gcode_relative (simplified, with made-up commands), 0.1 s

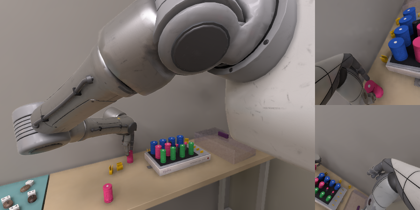R 485 -179 530, 0 0 -100, 100 0 0, 104, tips 9 -10 133, 25 112 135, 7 113 135, -11 113 131. L 686 165 61, 0 0 -100, -81 58 0, 19, tips 14 -25 134, 17 -75 136, 6 -47 80, -11 -44 71. Base. Camera -109 379 466, 88 -42 -21, -43 -90 -2

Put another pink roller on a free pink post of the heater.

T2 G91 G1 X0.0 Y-0.5 Z-0.4 A0.0 B0.0 C0.0 S13.6
T2 M100 (thumb) 1.1 -1.9 0.0
T2 M100 (index) 0.8 2.6 0.1
